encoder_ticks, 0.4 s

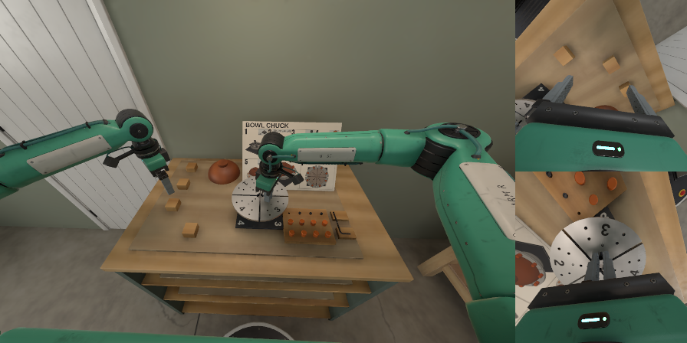R joints 95 22 -100 102 -87 80 -165, 538 -20 129, 0 1 -100, -91 42 0, 8. L joints 90 62 -85 109 91 -95 2, 546 342 186, -1 0 -100, 70 71 0, 104. Torso joints 656. Base. Camera 140 5 604, 75 3 -66, 3 -100 0
3131,2295,909,3209,1055,2961,168,8,3067,2756,1084,3285,3087,969,2072,104,656,0,0,2048

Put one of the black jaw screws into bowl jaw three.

3120,2295,902,3208,1043,2952,169,0,3067,2756,1084,3285,3087,969,2072,104,656,0,0,2048
